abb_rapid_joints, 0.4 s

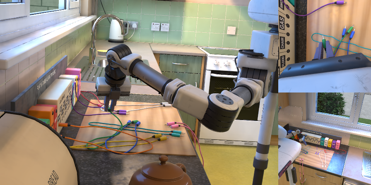R joints -63 82 72 104 77 86 35, 746 20 81, 12 -46 -88, -97 -24 0, 11. Torso joints 630. Base. Camera 705 1407 456, -4 -97 -22, -100 3 7
MoveAbsJ [-63.4,82.0,71.9,103.6,77.2,86.5,35.4], vmax, fine, tool0;
g_MoveTo 10.5;
Set_torso [629.8];
Set_base [0.0,0.0,0.0];

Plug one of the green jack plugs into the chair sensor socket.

MoveAbsJ [-73.2,83.2,72.2,102.2,83.4,82.2,21.1], vmax, fine, tool0;
g_MoveTo 0.5;
